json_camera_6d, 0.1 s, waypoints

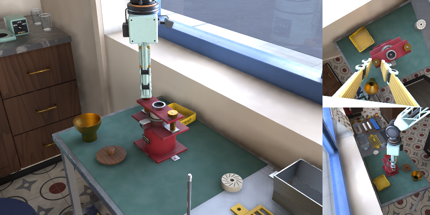R -49 -65 1100, 1 87 49, 2 49 -87, 39. Base. Camera 677, -2 -87 -49
{"arm": {"position": [-0.049, -0.065, 1.100], "rotation": [1.000, -0.020, 0.015, 0.023, 0.493, -0.870], "gripper": 0.039}, "base": [0.000, 0.000, 0.000]}

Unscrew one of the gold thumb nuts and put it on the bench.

{"arm": {"position": [-0.048, -0.053, 1.107], "rotation": [0.999, -0.040, 0.018, 0.035, 0.493, -0.870], "gripper": 0.039}, "base": [0.000, 0.000, 0.000]}
